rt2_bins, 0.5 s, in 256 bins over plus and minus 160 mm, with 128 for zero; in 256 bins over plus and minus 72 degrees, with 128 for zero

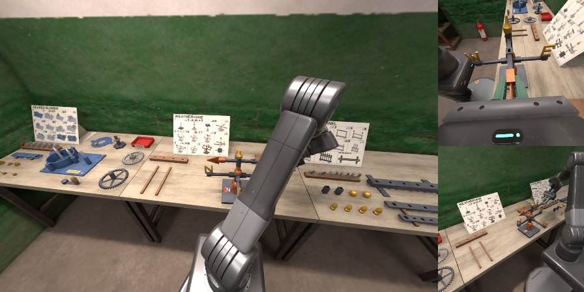R 449 -183 252, -5 83 -55, 100 6 0, 18. Base. Head 7 38. Camera -82 9 736, 79 10 -61, 12 -99 0

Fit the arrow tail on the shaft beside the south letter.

0 128 138 129 128 128 128 255 128 128 128 128 128
